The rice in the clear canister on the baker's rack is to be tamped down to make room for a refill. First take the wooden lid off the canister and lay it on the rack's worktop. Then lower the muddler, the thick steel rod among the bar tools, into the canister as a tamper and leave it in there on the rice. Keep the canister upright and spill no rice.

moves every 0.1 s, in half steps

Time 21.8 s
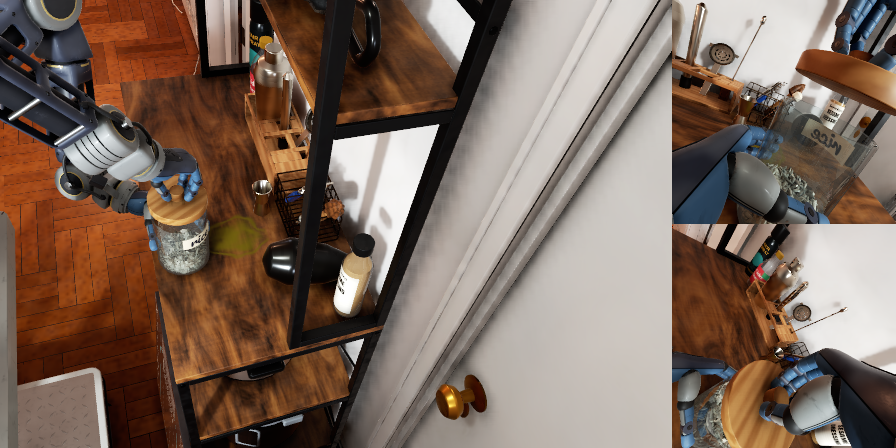C551 R453681408500600500568500573015t514524604i518551605m503552606r490545602e396573354 L452714408556526421418500443081t513510603i518409602m504410605r489411603e396628456

R497492498 L498498499
hold
hold
R505498484 Lt498475502i500519504m500514501r501511502
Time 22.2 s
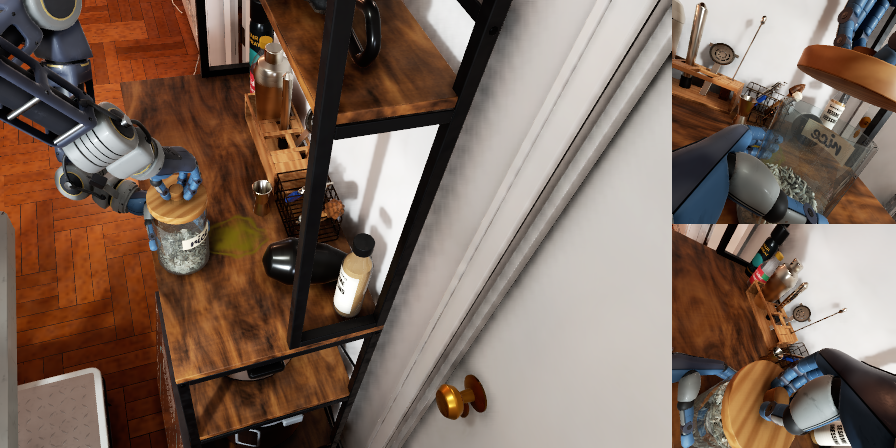C551 R453681407500600500568500573015t514524604i518551605m502552606r490545602e396573353 L452714409555526421418500443081t513510603i518409602m504410605r490411603e396628456

R513498468t501520493i499488496m501490496 Lt498489502i500508502m500506501r500504501
R521496452t500517494i499489496m501491496 Lt500501500i500499500m500499500r500499500
R526494441t500516495i500490497e512492481 L497496501t500503499i500497498m500497498r500497499
R531494429t500514496i500491497 L491488511t500504498i500496497m500496497r500496497
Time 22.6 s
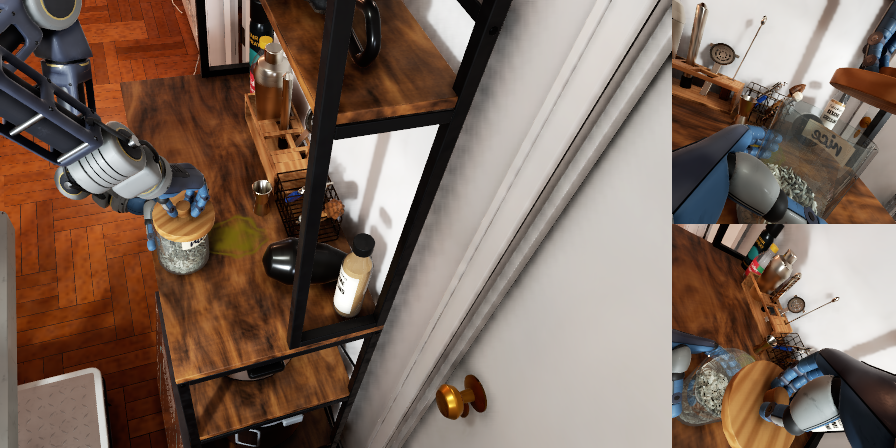C551 R458680399500600500568500573016t514524604i517552605m502552606r490545602e398571350 L452713409555526421418500443081t512514602i518407601m504408605r489409602e396628456

R536496421t499514496m502492496 L481474523t501509495i500485489m500487490r500488492
R538500418t499514496i499492497 L474456538505502503500t500516490i500484489m500486491r500485490
R534510420t499514496i499493498m501493497 L473440547513502506500t499513492i500490494m500490493r500488492
R526536436t500513496 L481436538521504511500t499507495i500499500
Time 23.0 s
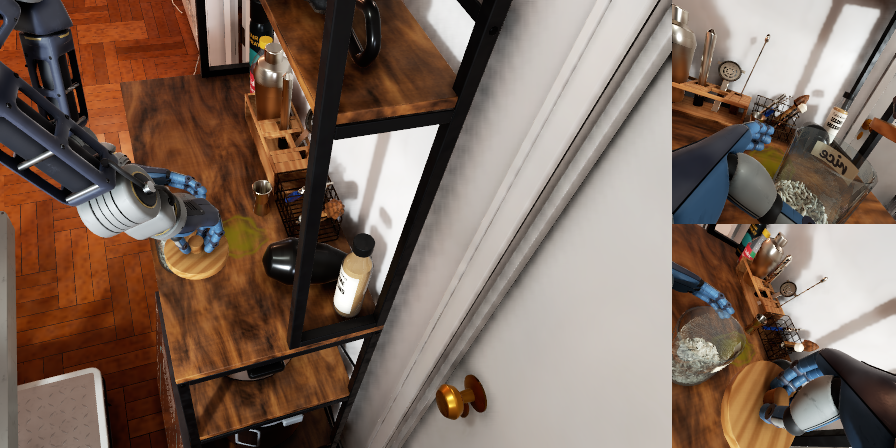C551 R466682380500600500568500573016t512523604i518551605m503553606r490545602e403570345 L447704418554533422418501443081t512527594i518392591m504394595r489395593e390615453

R520562454498500499500i499494498e534542569 L493436526526506514500t500502497
R513578473e536560592 L503442518531506515500t500500499
R506584487e540570594 L507446511531506515500
R500588493e543578589 L507448507531506515500
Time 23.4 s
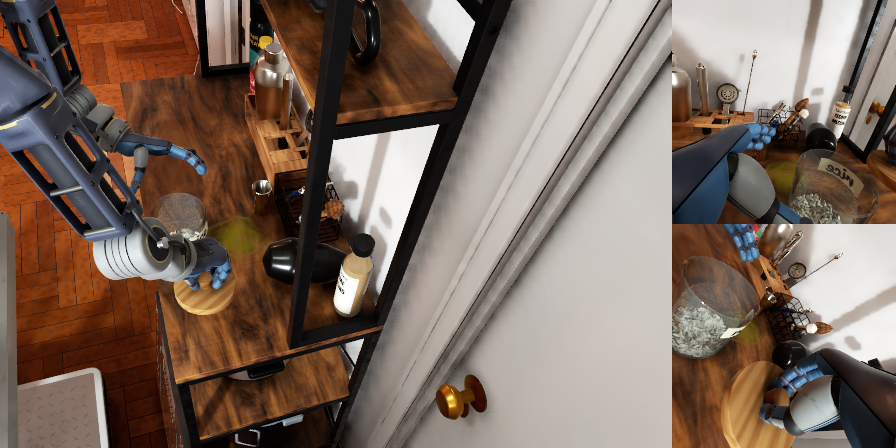C551 R469699375500600499568500573016t512523604i518551605m503552606r490545602e411581362 L447692421545555430415503448081t512527593i518394594m504394595r489394592e389593439

R500586493e541584581 L507448507531506515500
R500578493e536582566 L509448508531506515500
R500568496e532574551 L509450508530506517500
R499552497e524558537 L507452507528506515500
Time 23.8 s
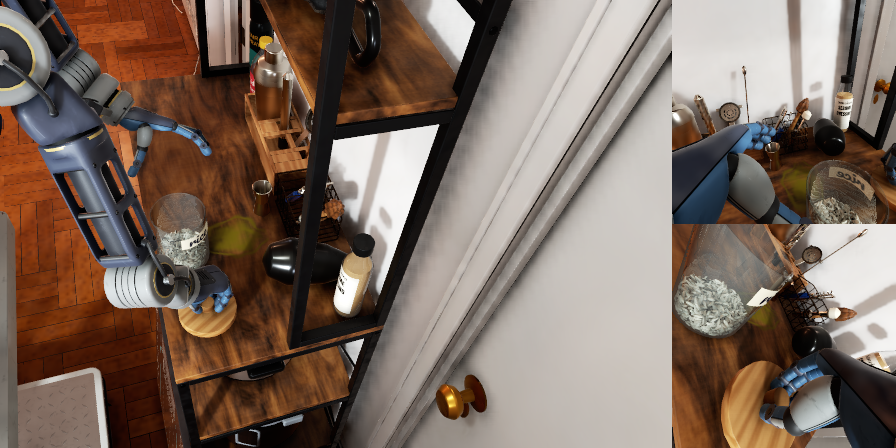C551 R469716374500600499568500573016t512523604i518551605m503552606r490545602e419598376 L449683424535574443412504452081t512527593i518394594m504394595r489394592e387578421

R499538497e518542523 L506458506525504513500
R499526497e512530515 L505468503518504509500
R499518497e508522510 L503478502513502506500
Re503512507 L502488501508502503500
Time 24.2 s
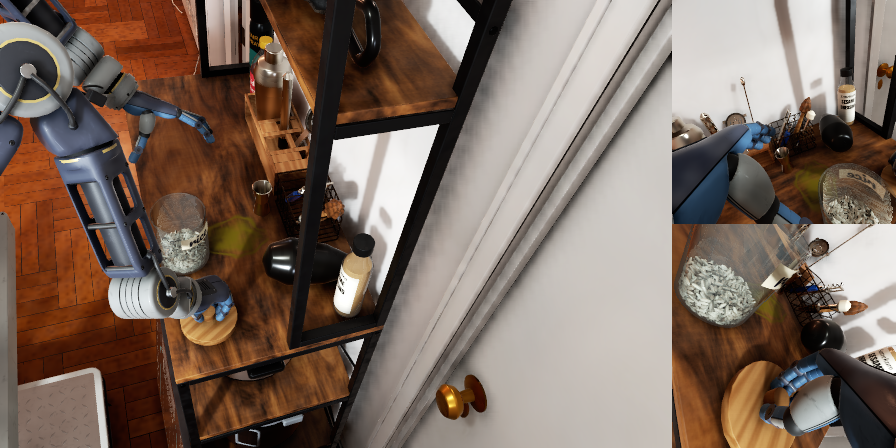C551 R469721374500600499568500573016t512523604i518551605m503552606r490545602e422605380 L450677425529583451411504455081t512527593i518394594m504394595r489394592e384571409

R498500499
hold
hold
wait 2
Rt501506499i500497500m501496499 L505496515503500502500t500493505i500513508m500512508r500512508
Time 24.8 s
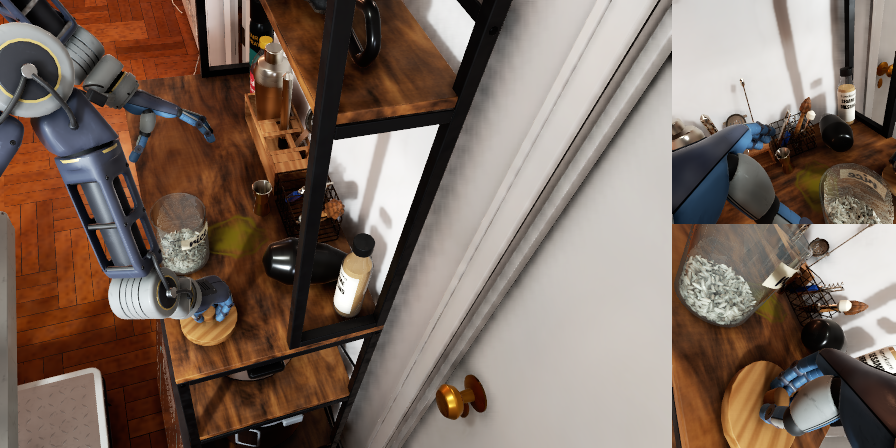C551 R469721374500600499568500573016t512523604i518551605m503552606r490545602e422606381 L450677425528583452411505455081t512527593i518394594m504394595r489394592e384571409

Rt501500500i500499500m500499500 L512492534510502506500t500488507
Rt500498500i500502500m500502500r500502500 L520486555516504508500t501489507i500513508m500512508r500513508
R498496499t500496500i500504500m500504500r500505500 L526482571522504509500t501492505i500511506m500512505r500513505
R498484499t499491499i500513499m500513499r500517500 L530480583526504512500i500510504m500512503r500512503
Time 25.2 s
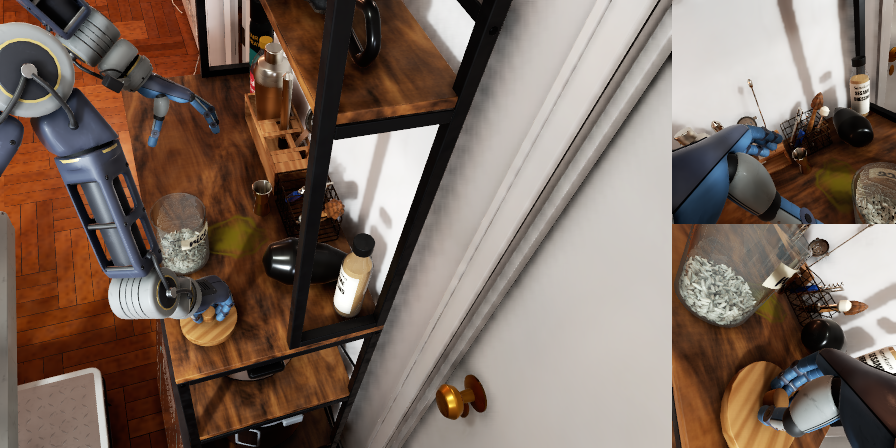C551 R469721374500600500568500573021t513520605i518553605m503554606r490547602e422605381 L454675437522589461409504458081t513516600i518408603m504408604r489408601e385572409

R498468499t500483500i500520500m500519499r500521500 L531480589525504513500t500497502i500511503m500512502r500511501
R499450494t500488500m500515499 L533480590526504514500t500494503i500509501m500513500r500513500
R499436487i500510500r500514500 L535480591527504513500t500487503i500511500m500511500r500511500
R500432467500504500500t500499500e484434447 L536480589527506513500t500487503i500504500m500505500r500506500
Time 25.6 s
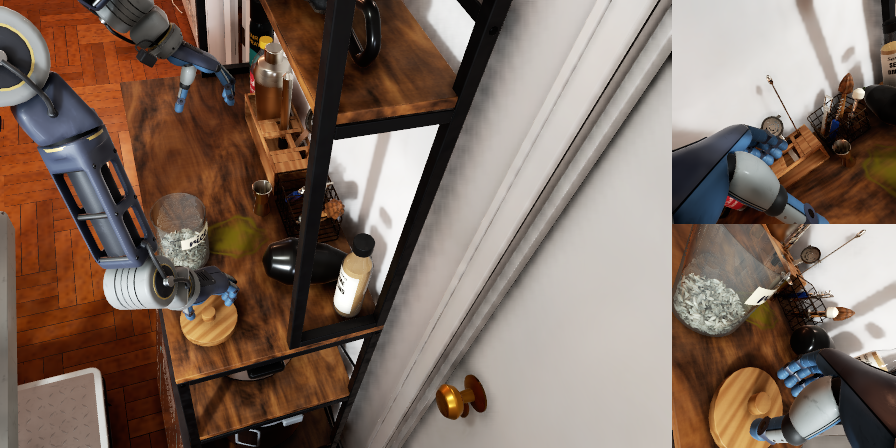C551 R470711373500600500568500573052t512506605i518572605m503572605r489568602e419595374 L461671457512597478408503462075t513510603i518421606m504423605r490424602e391575412

R503434447500506500500e490438441 L540482587526506512500t500487501i500504500m500504500r500503500
R504442434500508500500e496446438 L552484583523504512500i500503500
R503450424500510500500e502452437 L562486575520502510500t500494499
R503454421500510500500e502458437 L574490563515502507500t499500500i500504500m500502500
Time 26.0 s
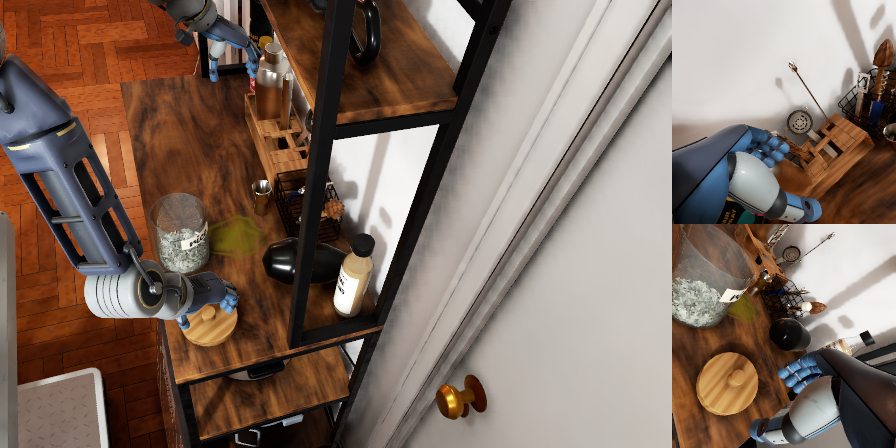C551 R470699360500600500572500569053t512507605i518572605m503572605r489573603e418583361 L472668476502600494406500465058t513497605i518426605m504427605r490426602e402581416

R503454424500510500500m501500500e499460435 L581494551511502505500t500497500i500501500m499500500
R503460431500508500500e495464440 L582498538508502503500t500495500i500502500m500502500
R503466443500506500500e494472449 L575498527t501487500i500505500m500503500
R501474458499506502500e495480463 L559498516t500499500i500501500m500501500
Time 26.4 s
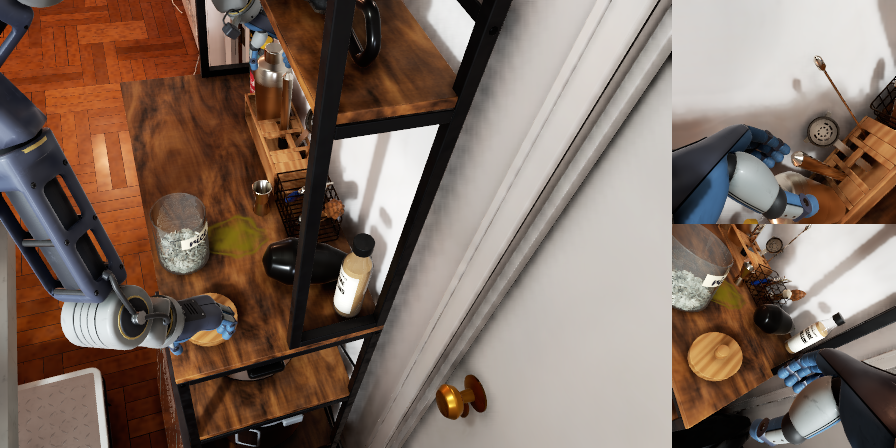C551 R472691346501600500576500565053t512507605i518572605m504572605r489573603e417575348 L489668485499600500406499466050t513492605i517429605m504429605r490426602e416593420

R500482469e494486475 L540498509i500498500m500498500
R501490484e499494487 L518498505
R499496494 Lm500498500
hold
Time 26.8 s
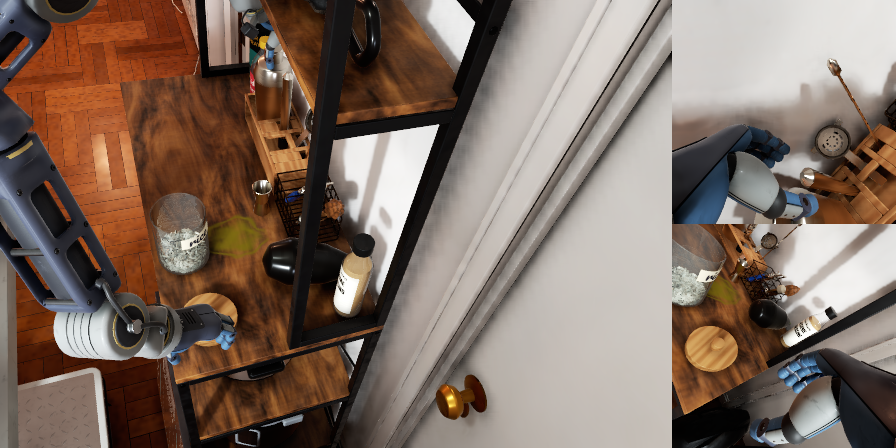C551 R472688342500600499578500563053t512507605i518572605m504572605r489573603e416573345 L494668486500600500406500466053t513493605i518427605m504427605r490426602e419597421

Lt500501500
hold
hold
hold
R499498502
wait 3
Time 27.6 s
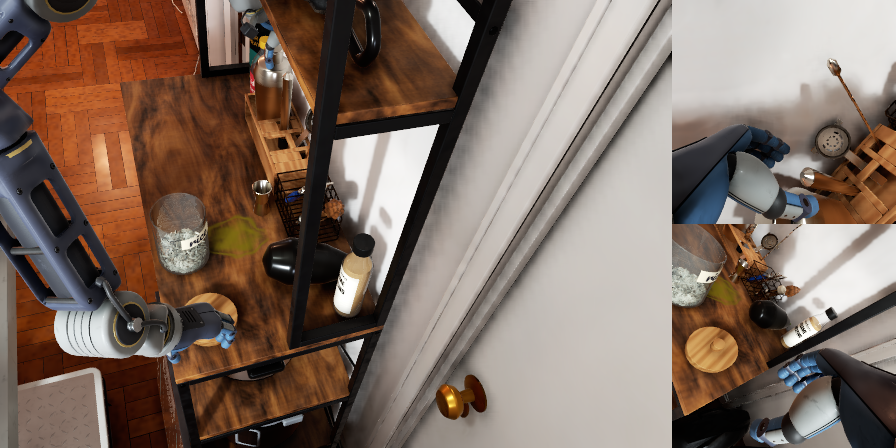C551 R472688342500600499577501563053t512507605i518572605m504572605r489573603e416573345 L494668486500600500406500466054t513494605i518427605m504427605r490426602e419597421

L501512503t500497500i500504500m500505500r500505500
L503528507
L503544507i500504500m500505500r500505500
L500550504t500497500i500505500m500505500r500505500
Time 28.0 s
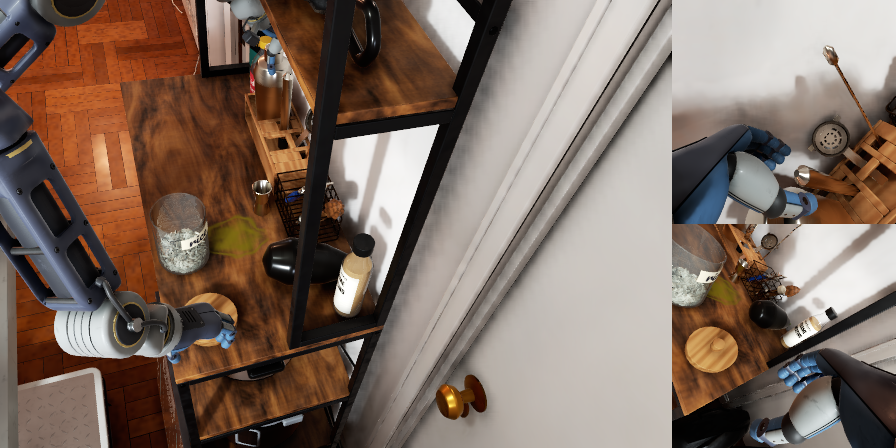C551 R472688342500600499577500563053t512507605i518572605m504572605r489573603e416573345 L495672487500600500406500466048t513492605i518431605m504431605r490430602e420600423

L499544502t500497500i500505500m500505500r500505500
L498530499t500496500i500505500m500505500r500505500
L499516497i500505500m500505500r500505500
Lt500496500i500505500m500505500r500505500
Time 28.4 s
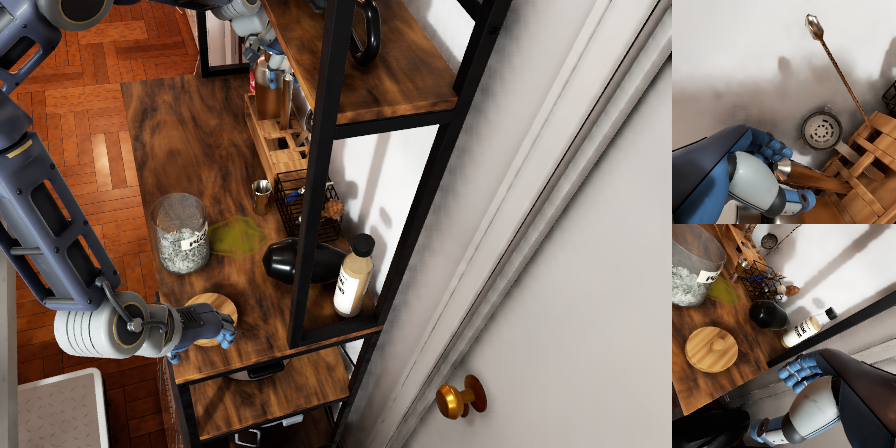C551 R472688342500600499578500563053t512507605i518572605m504572605r489573603e416573345 L495681488500600500406500466039t513488605i517437605m504437605r490437602e421603425

Lt500495500i500506500m500505500r500505500
Li500506500m500505500r500505500
Lt500495500i500506500m500505500r500505500
Lt500494500i500506500m500505500r500505500
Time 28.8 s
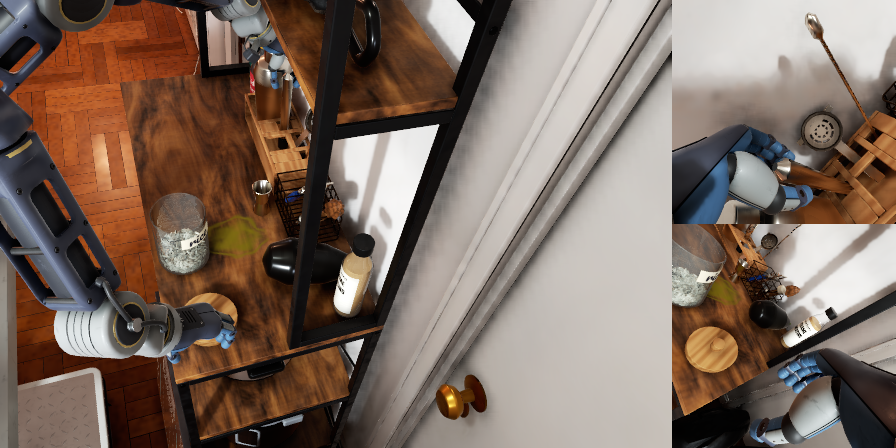C551 R472688342500600499578500563053t512507605i518572605m504572605r489573603e416573345 L495681488500600500406500466029t513484605i517443606m504442605r490442602e421603425

Lt500494500i500506500m500505500r500505500
L499496497t500494500i500506500m500505500r500505500
Lt500499500i500501500m500505500r500505500
Lm500505500r500505500
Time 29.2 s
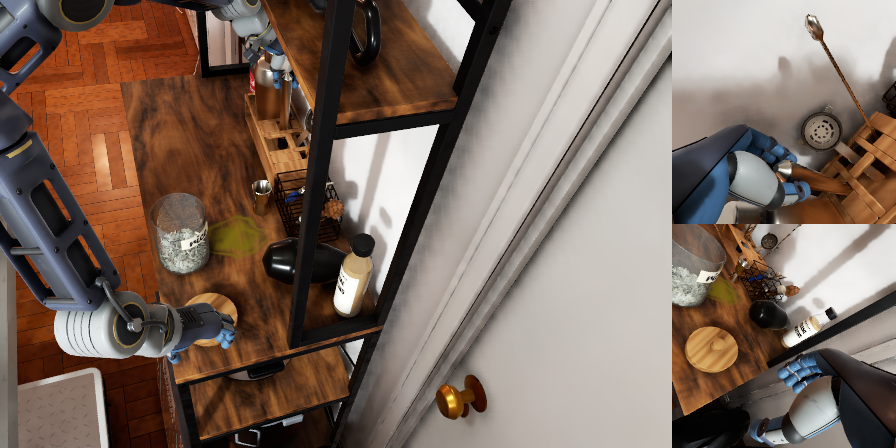C551 R472688342500600499578500563053t512507605i518572605m504572605r489573603e416573345 L495681488500600500406500466019t513480605i518447606m504449606r490448602e421603425

Lt500499499m500506500r500505500
Lt500489498i500507498m500501499r500506500
Lt501484496i500509497m500501498
Lt501486497i500508498
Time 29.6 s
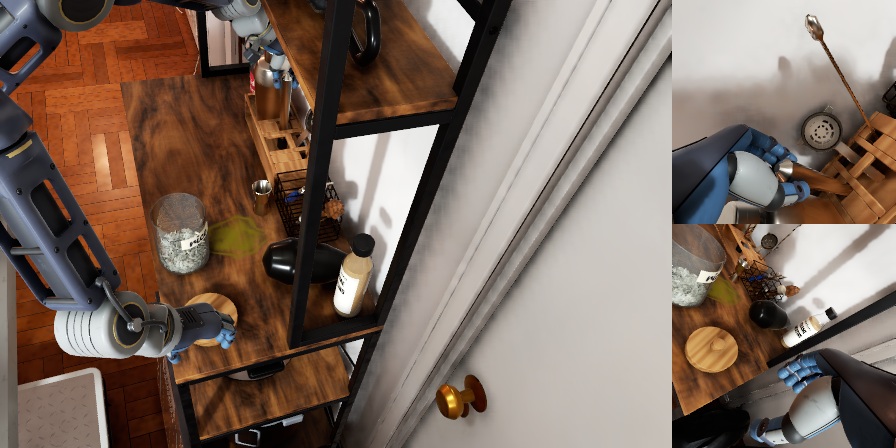C551 R472688342500600499578500563053t512507605i518572605m504572605r489573603e416573345 L495681488500600500406500466017t512479605i518448606m504451606r490454602e421603425

Lt501487497i499509498m500502499
Lt502486497i499511497m500503499
hold
hold
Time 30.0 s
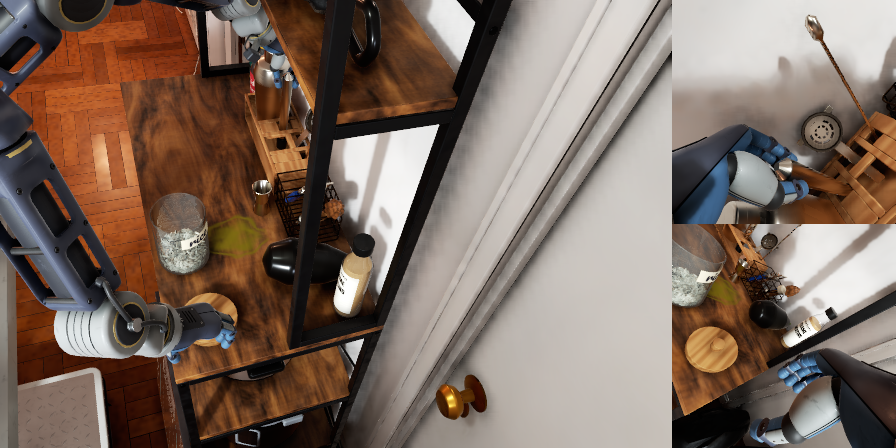C551 R472688342500600499578500563053t512507605i518572605m504572605r489573603e416573345 L495681488500600500406500466016t512477605i518447606m503450605r490456602e421603425

hold
L498496499
L498494499
L498490499
L500488500
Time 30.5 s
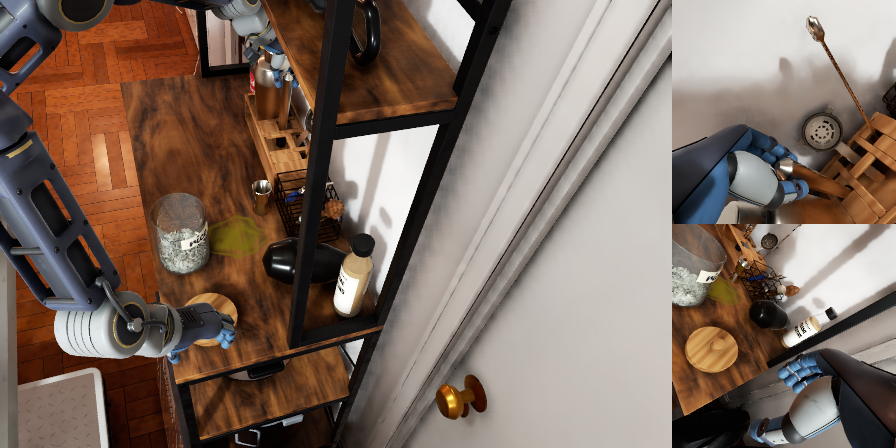C551 R472689342500600499578501563053t512507605i518572605m504572605r489573603e416573345 L495681488500600500406500466016t512477605i518447606m503450605r490456602e421603425

L500486500
L501488498
L501488498t503486496i499512496
L500490500t503484495i499513495
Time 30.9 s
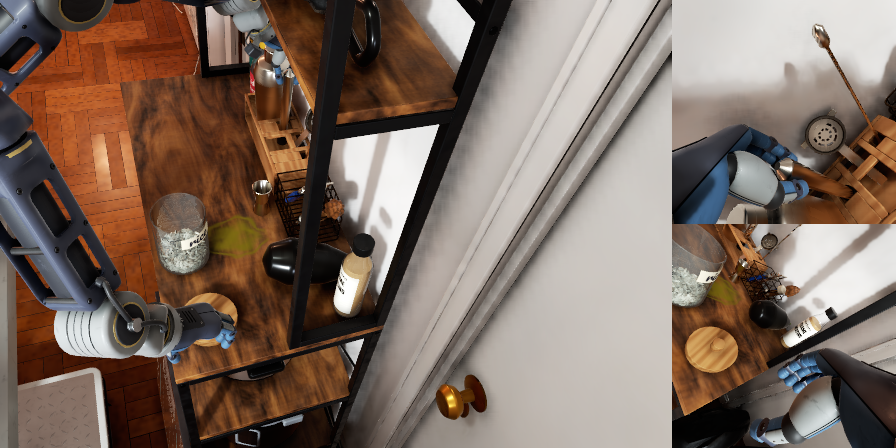C551 R472688342500600499578500563053t512507605i518572605m504572605r489573603e416573345 L496679488500600500406500466016t512477605i518447606m503450605r490456602e421602425

L498490499t503482494i499514495m500504498
L498492499t502481494
hold
Li499515495
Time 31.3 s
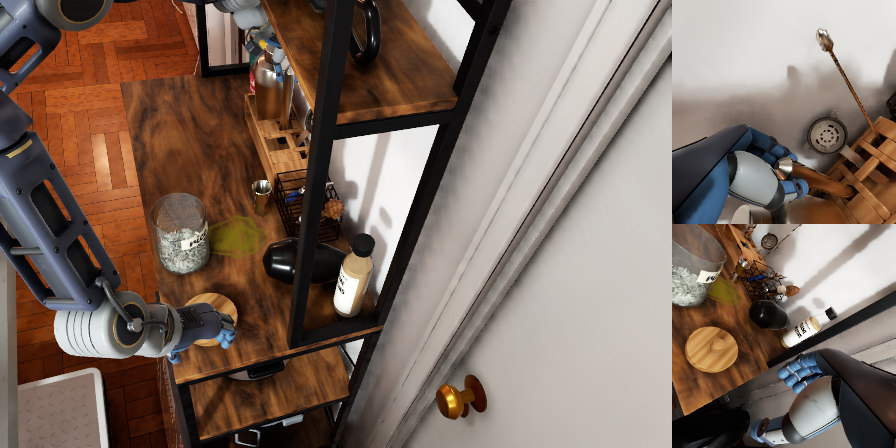C551 R472688342500600499578500563053t512507605i518572605m504572605r489573603e416573345 L496678488500600500406500466015t512477605i518447606m503451605r490456602e421602424

hold
hold
L499496497
hold
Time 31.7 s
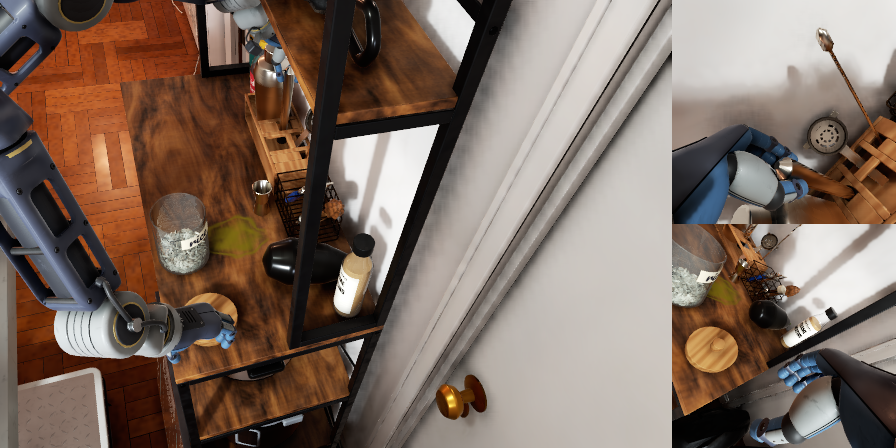C551 R472688342500600499578500563053t512507605i518572605m504572605r489573603e416573345 L496678488500600500406500466015t512477605i519447606m503451605r490456602e421602424

L499494497
L499494497
L500492496
L499492497
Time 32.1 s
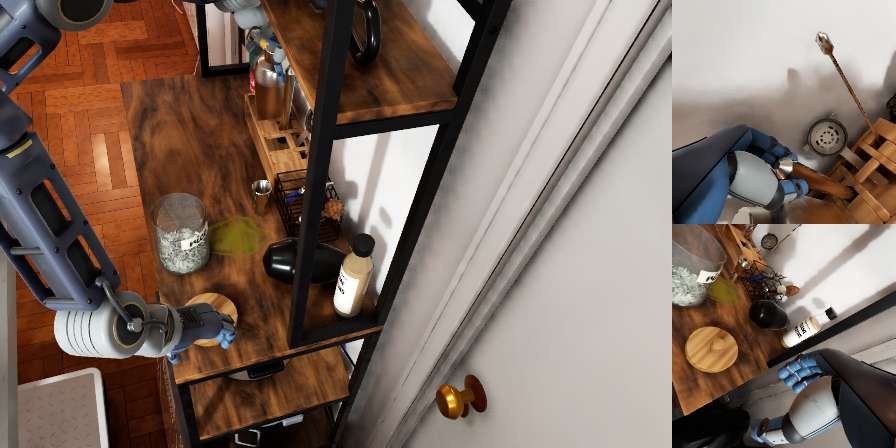C551 R472688342500600499578501563053t512507605i518572605m504572605r489573603e416573345 L497677488500600500406500466015t512477605i519447606m503451605r490456602e421602424

L498490499
L498488499t504482494i498515494m501503499
L499484497
L498480499
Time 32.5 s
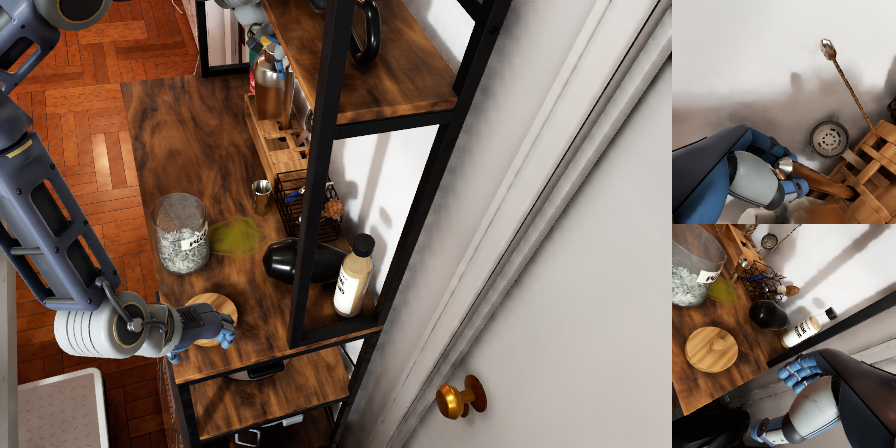C551 R472688342500600499578501563053t512507605i518572605m504572605r489573603e416573345 L497675487500600500406500466015t513477605i517447606m504451605r490456602e421601423

hold
hold
L499496497
Lt501482495
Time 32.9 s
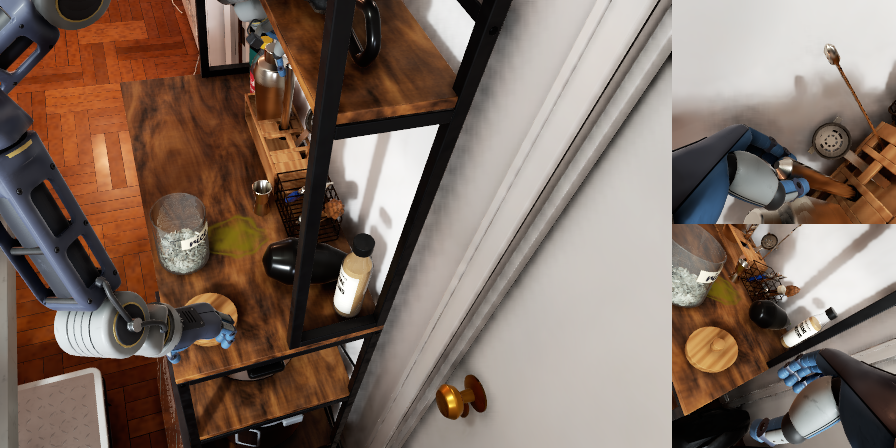C551 R472688342500600499578501563053t512507605i518572605m504572605r489573603e416573345 L497673487500600500406500466015t514477605i517447606m504451605r490456602e421601423

L498494499
L498478499
L495456497
L482444484
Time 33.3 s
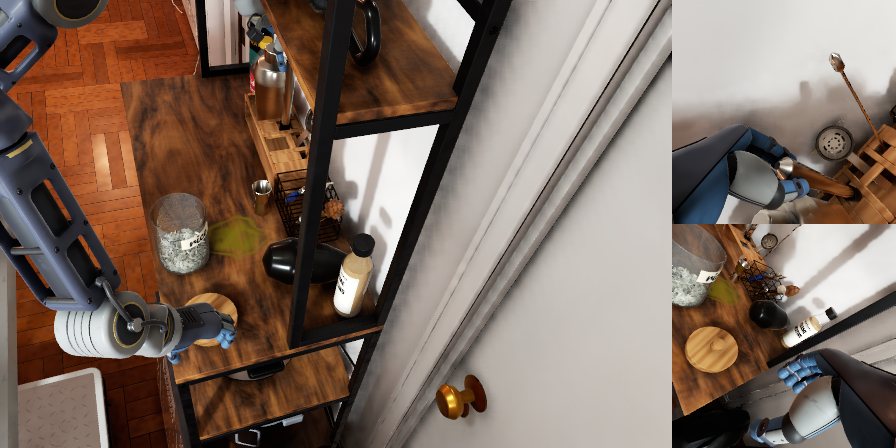C551 R472688342500600499578501563053t512507605i518572605m504572605r489573603e416573345 L497671487500600500406500466015t513477605i517447606m504451605r490456602e420599422

L464446470
L446462451
L434478437
L436484426
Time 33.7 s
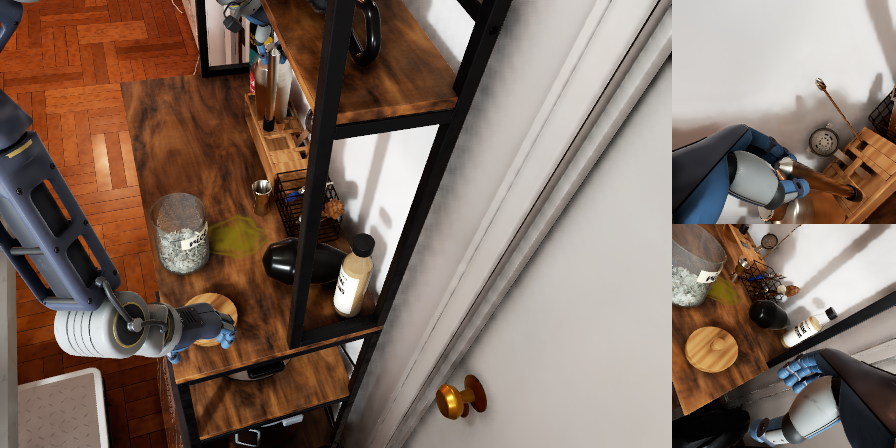C551 R472688342500600499578501563053t512507605i518572605m504572605r489573603e416573345 L488662480500600500406500466015t513477605i517447606m504451605r490456602e411586414

L445480418500500500500
L454474412
L461470409
L465468409
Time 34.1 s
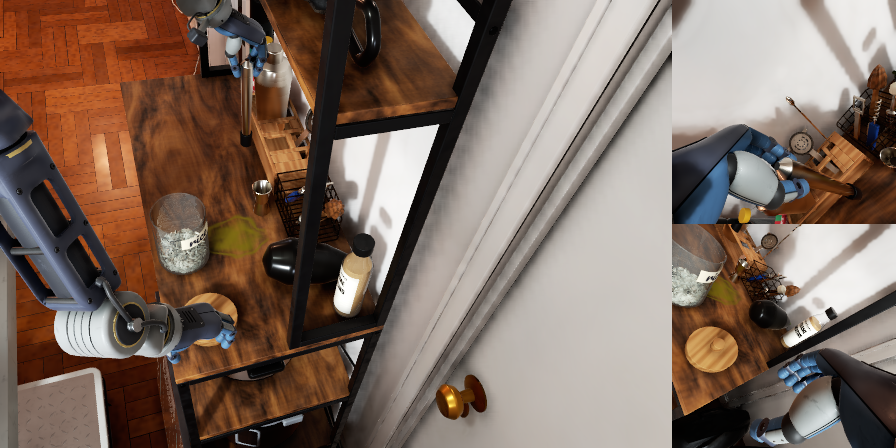C551 R472688342500600499578501563053t512507605i518572605m504572605r489573603e416573345 L477657460500600500406501466015t513477605i517447606m504451605r490456602e400574402

L465468409
L465468409t500482494m500502499
L465468409
L464468411
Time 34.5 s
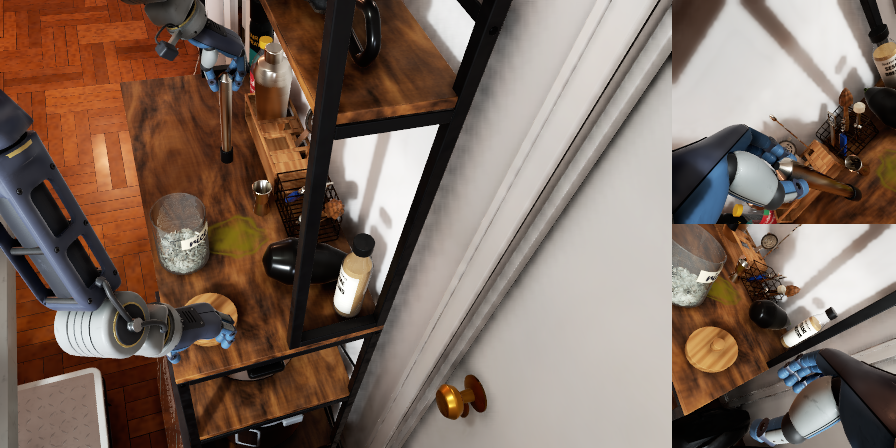C551 R472688342500600499577501563053t512507605i518572605m504572605r489573603e416573345 L470650440500600500406500466015t512477605i517447606m504451605r490456602e388566389

L465470409
L463476410
L461482409
L459490412
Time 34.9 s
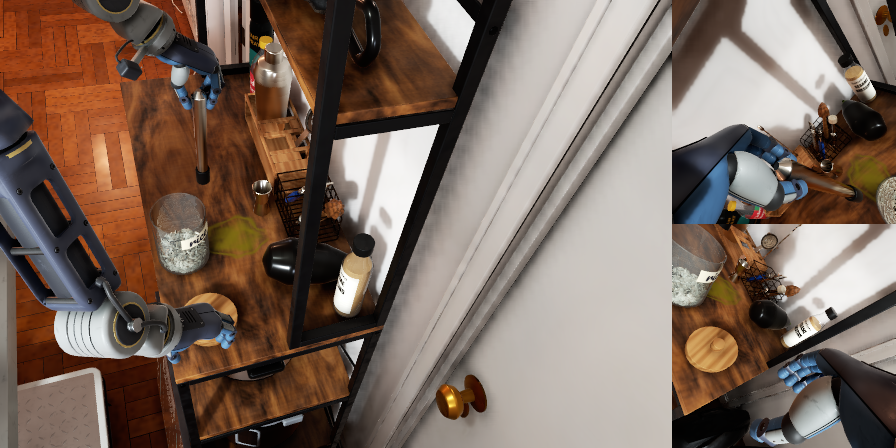C551 R472688342500600499578501563053t512507605i518572605m504572605r489573603e416573345 L462646421500600500406500466015t511477605i517447606m504450605r490456602e373563379

L461498420
L466502438
L475502458
L488500478
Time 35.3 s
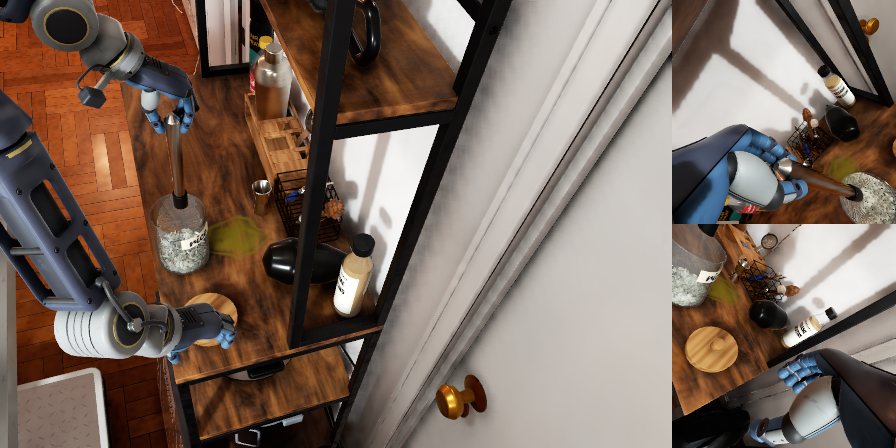C551 R472688342500600499578501563053t512507605i518572605m504572605r489573603e416573345 L455646408500600500406500466015t511477605i517447606m504450605r490456602e362562375

L495498492
Lt503483494i500516494
hold
L498502499
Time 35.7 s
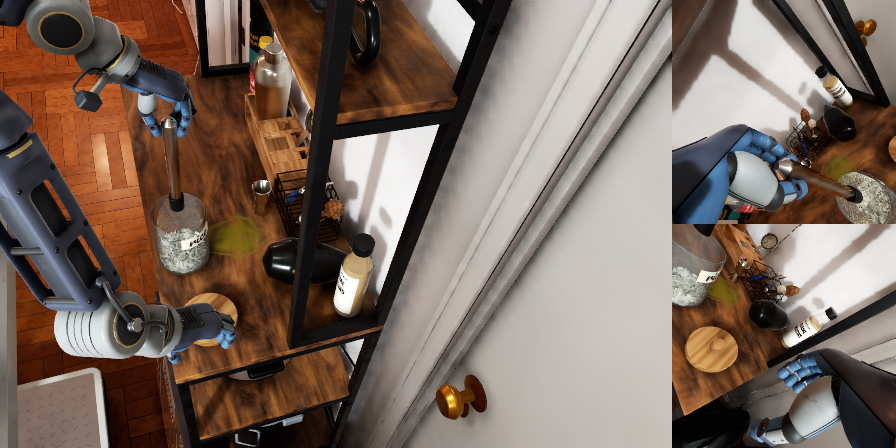C551 R472689342500600499578501563053t512507605i518572605m504572605r489573603e416573345 L455646407500600500406500466015t512477604i518448606m504450605r490456602e362562375

L498518499
L497542498
L497570498
L498584496
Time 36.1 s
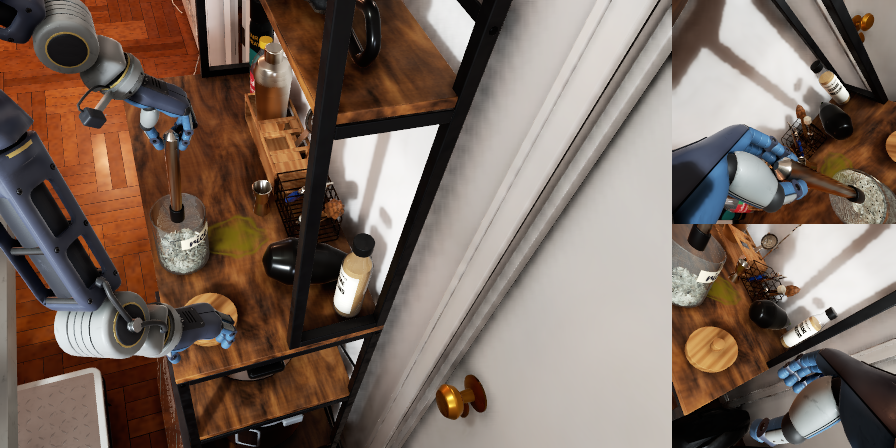C551 R472688342500600499578500563053t512507605i518572605m504572605r489573603e416573345 L455655407500600500406500466015t512477604i518448606m504450605r490456602e367562377

L497562498t504483495
L497530498
L497512501
L498510499
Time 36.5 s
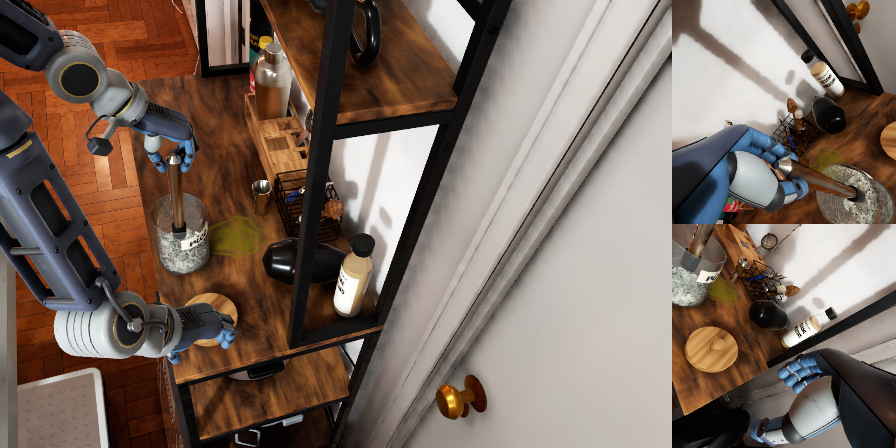C551 R472688342500600499577500563053t512507605i518572605m504572605r489573603e416573345 L455665406500600500406500466015t512477604i518448606m504450605r490456602e374563378

L498510499
L498510499
L497512501
L497514501500500500500
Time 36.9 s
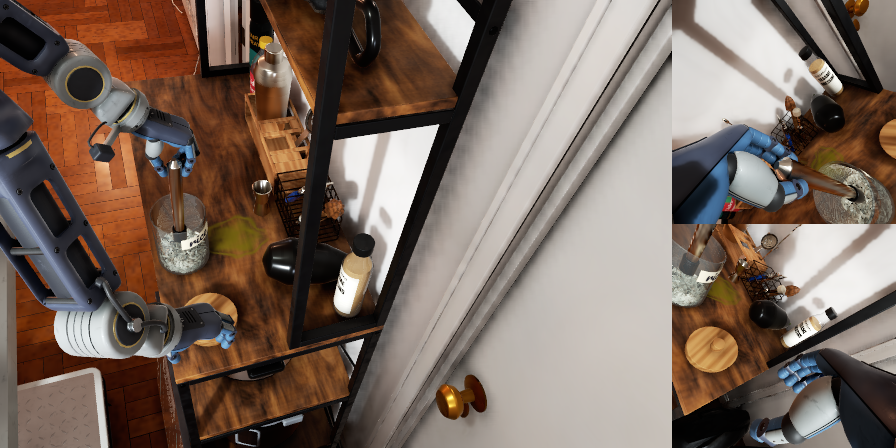C551 R472688342500600499578500563053t512507605i518572605m504572605r489573603e416573345 L455667406500600500406500466015t513477604i518448606m504451605r490456602e376563379

L497514501e508502521
L498510499e500504526
L497512501498500499500e503504528
L497512498e504504527
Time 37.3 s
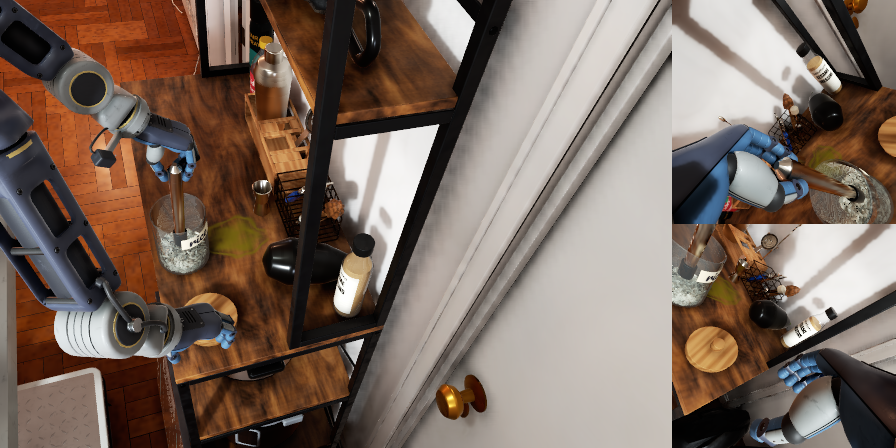C551 R472689342500600499578500563053t512507605i518572605m504572605r489573603e416573345 L455670407500600500406500466015t513477604i518448606m504451605r490456602e378563383

L498510496e505504522
L499516497e510506525
L498526499
L498530499
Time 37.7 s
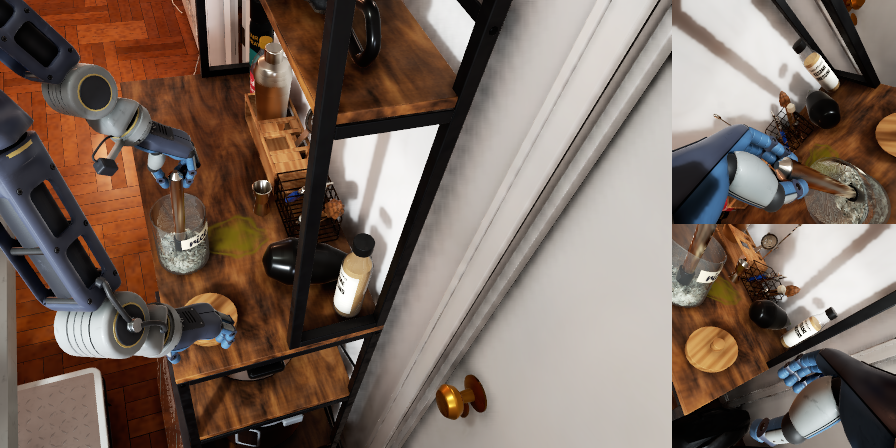C551 R472688342500600500578500563053t512507605i518572605m504572605r489573603e416573345 L455675406500600500406500466015t513477604i518448606m504451605r490456602e380564389

L498528499
L497518501498500499500
L494508506497500498500
L491502514490500496500
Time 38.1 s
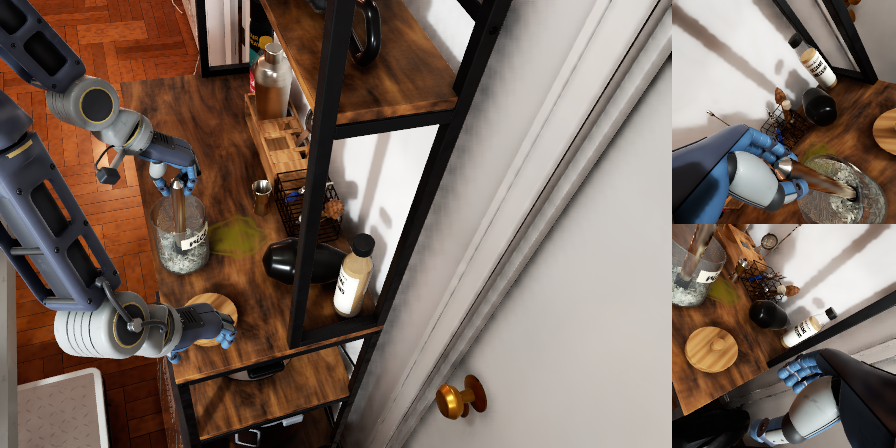C551 R472688342500600500577500563053t512507605i518572605m504572605r489573603e416573345 L454679407501600499406500466015t513477604i518448606m504451605r490456602e382566395

L488500526484500495500
L484502537478500493500
L482504543473500490500
L483504541473500490500
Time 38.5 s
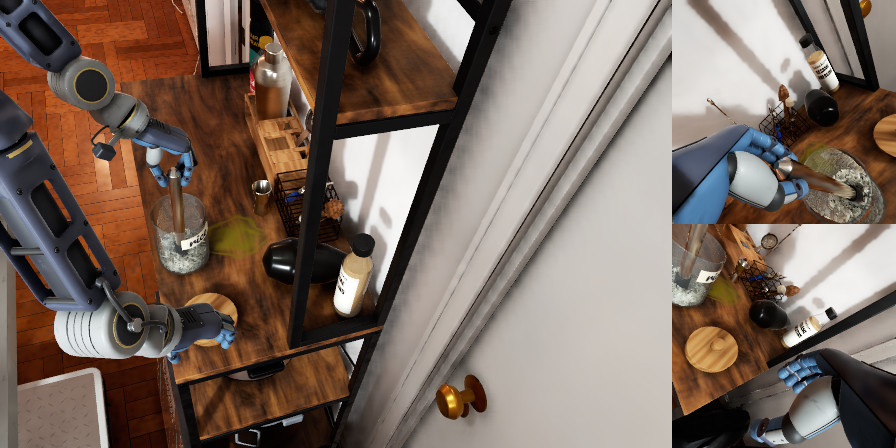C551 R472689342500600500578500563053t512507605i518572605m504572605r489573603e416573345 L452680413505598484406499466015t513477604i518448606m504451605r490456602e373570412

L485504535479500492500
L488504526485500493500
L493502515490500496500
L496500507495500497500
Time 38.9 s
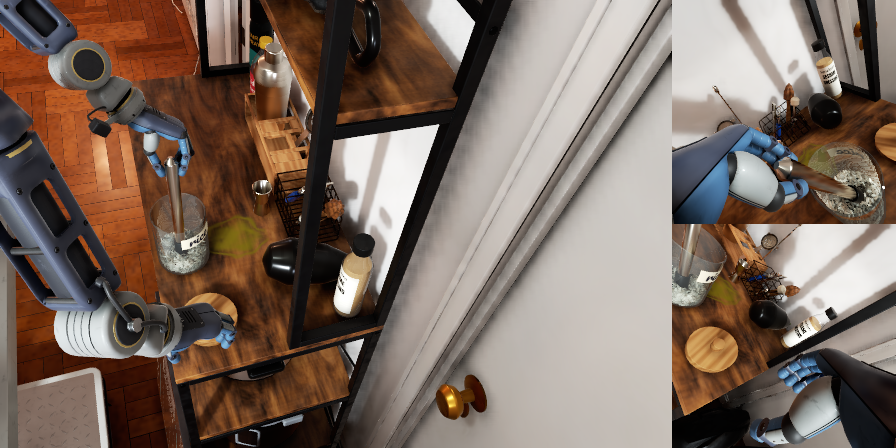C551 R472688342500600499577501563053t512507605i518572605m504572605r489573603e416573345 L450680419510595472406500466015t513477604i518448606m504451605r490456602e364577425

L497500501498500499500
Lt504483496i498516494m500502500
L498498499
hold
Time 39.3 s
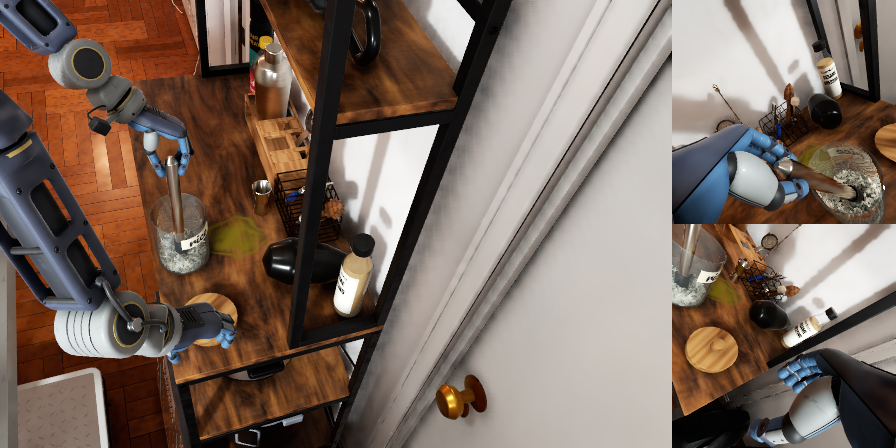C551 R472688342500600499577500563053t512507605i518572605m504572605r489573603e416573345 L450681419511595471406500466016t513477605i517448606m503451605r490456602e364578426

hold
hold
hold
Lt501487497i500511497m500501500
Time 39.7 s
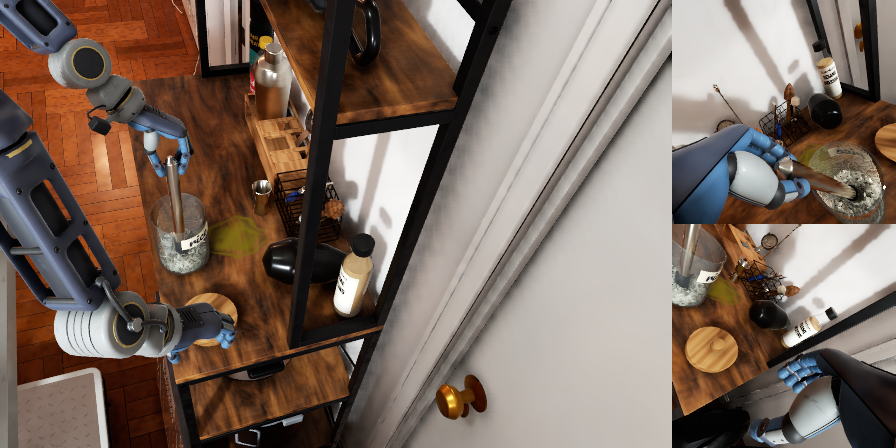C551 R472688342500600499578500563053t512507605i518572605m504572605r489573603e416573345 L450680419510595471406500466015t514477605i517448606m503451605r490456602e364578426

Lt500496499i500503499m500501500
Lt500501500i500499500m500499500r500499500
Lt500504500i500497500m500496500r500496500
Lt500505500i500495500m500493500r500493500
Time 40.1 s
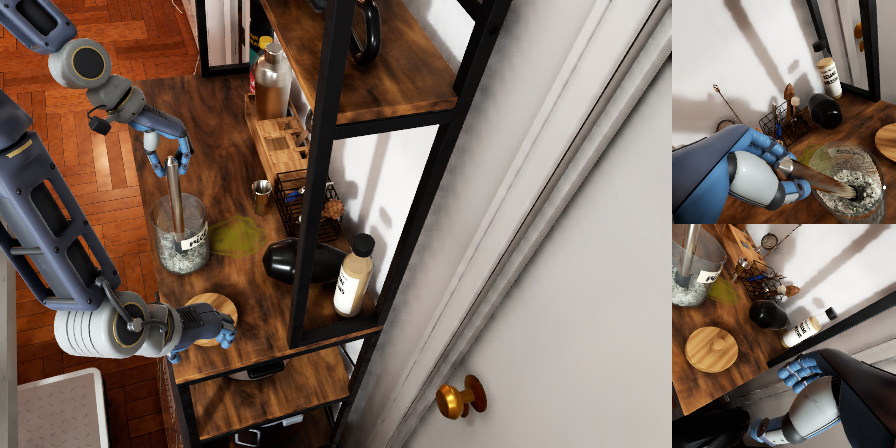C551 R472688342500600499578500563053t512507605i518572605m504572605r489573603e416573345 L450680419510595471406500466019t514479605i517445606m503450605r490455602e364578426

Lt500517499i500482499m500480500r500478500
Lt499516499i500482499m500479500r500474500
Lt499511499
Li501495500
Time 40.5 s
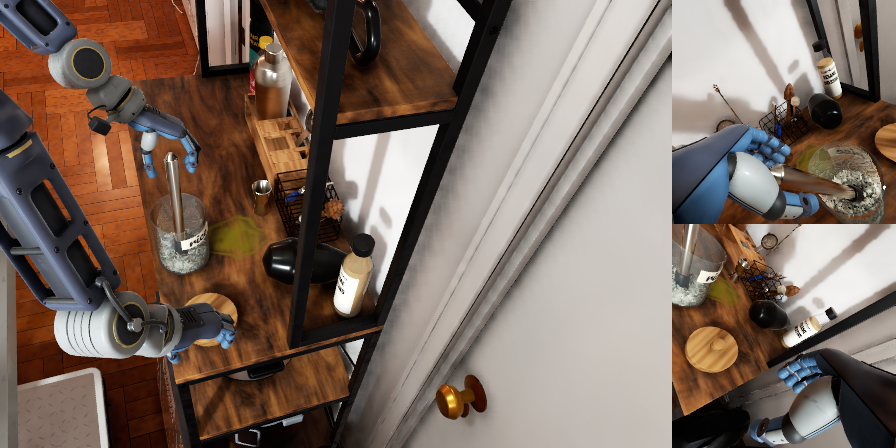C551 R472688342500600499578501563053t512507605i518572605m504572605r489573603e416573345 L450681419511595471406500466053t513494604i517428605m503429606r490430602e364578426

hold
hold
hold
L497494501
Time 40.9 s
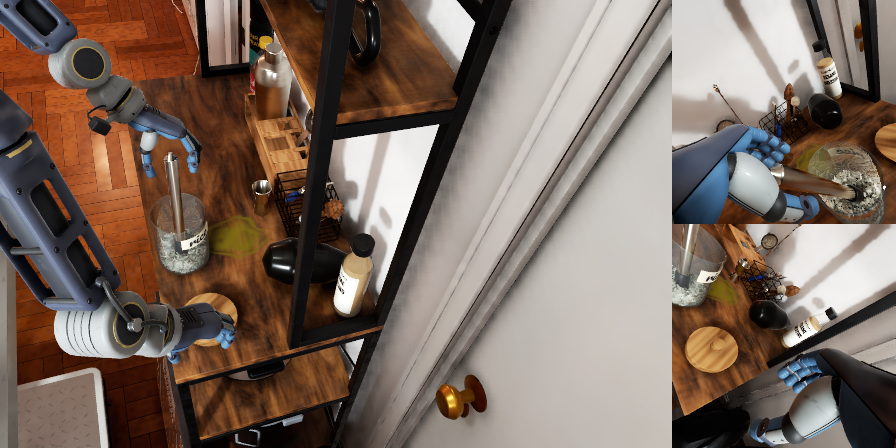C551 R472688342500600499578500563053t512507605i518572605m504572605r489573603e416573345 L450681419511595471406500466055t513495604i518427606m503427605r490427602e364578426

L497478505
L492458512
L484436525502500501500
L476422537504500500500
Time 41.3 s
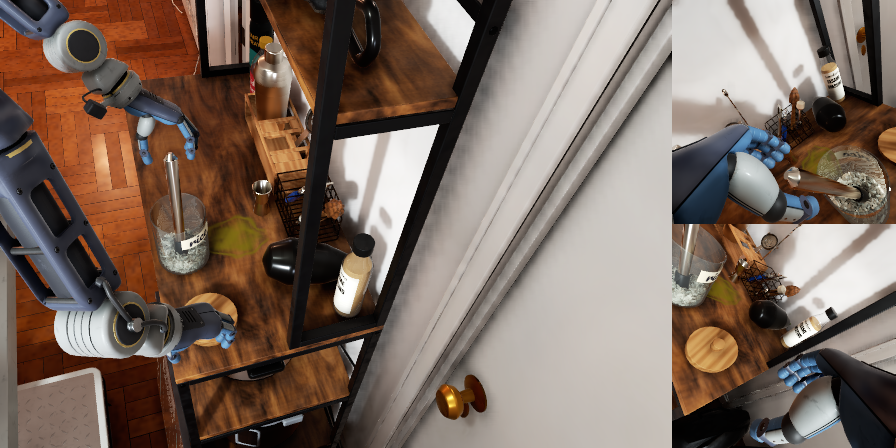C551 R472688342500600499577501563053t512507605i518572605m504572605r489573603e416573345 L448672422510595471406500466055t513495604i518427606m503427605r490427602e358574420

L468424546506500502500
L466436547506500502500
L469454537505500503500
L477470525503500502500
